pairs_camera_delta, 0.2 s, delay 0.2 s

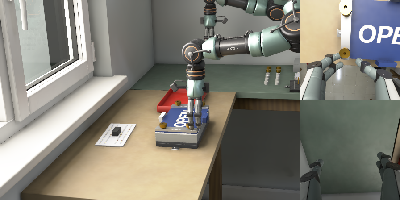R 292 -265 2403, 6 95 31, -26 31 -91, 126, tips 0 -75 146, 12 74 147, -12 74 147. L 153 70 1634, 5 95 30, 26 -31 91, 32, tips 0 22 145, 12 -30 148, -12 -24 147. Base. Camera 664, -5 -95 -31

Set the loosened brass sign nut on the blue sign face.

R: position x=-1 y=+0 z=+2 rotation rx=-0.1 ry=+0.0 rz=+0.0 | L: position x=-20 y=+5 z=-9 rotation rx=+0.4 ry=-0.1 rz=-0.3 grip=-5 thumb thumb_x=+0 thumb_y=+0 thumb_z=+0 index index_x=+0 index_y=+9 index_z=-2 middle middle_x=+0 middle_y=+2 middle_z=-1 | base forward=+0 left=+0 turn_left=+0.0
